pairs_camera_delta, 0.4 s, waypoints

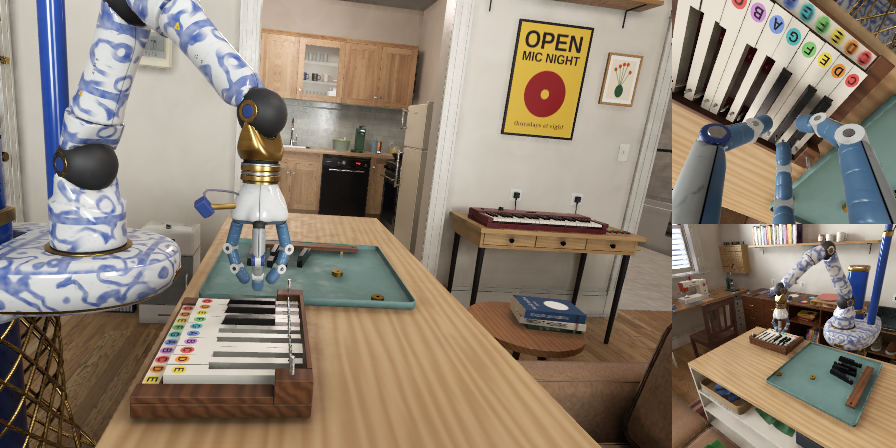R -123 83 694, -5 98 17, -15 -17 97, 29, tips 0 -23 147, 20 11 146, -19 11 147. Base. Camera 1209, 8 -97 -22

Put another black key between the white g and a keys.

position x=-23 y=-35 z=+107 rotation rx=+2.2 ry=-21.0 rz=-3.4 grip=+1 thumb thumb_x=+0 thumb_y=+0 thumb_z=+0 index index_x=+0 index_y=+0 index_z=+0 middle middle_x=+0 middle_y=+0 middle_z=+0 | base forward=+0 left=+0 turn_left=+0.0
